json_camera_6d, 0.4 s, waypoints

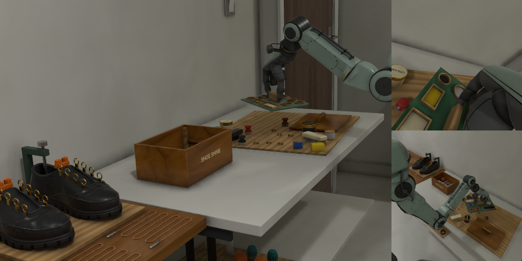R 282 -133 1851, 6 97 25, -37 -21 91, 34, tips 19 20 149, 19 92 150, 8 53 77, -13 51 68. Base. Camera 481, -5 -97 -24
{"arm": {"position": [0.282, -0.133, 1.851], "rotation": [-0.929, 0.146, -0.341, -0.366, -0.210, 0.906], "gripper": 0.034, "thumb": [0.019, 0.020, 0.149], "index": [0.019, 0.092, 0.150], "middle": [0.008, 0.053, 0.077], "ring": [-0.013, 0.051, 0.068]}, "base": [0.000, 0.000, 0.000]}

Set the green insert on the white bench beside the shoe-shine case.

{"arm": {"position": [0.295, -0.121, 1.783], "rotation": [-0.687, 0.214, -0.695, -0.725, -0.125, 0.678], "gripper": 0.019, "thumb": [0.021, 0.052, 0.142], "index": [0.024, 0.061, 0.143], "middle": [0.008, 0.053, 0.077], "ring": [-0.013, 0.051, 0.068]}, "base": [0.000, 0.000, 0.000]}
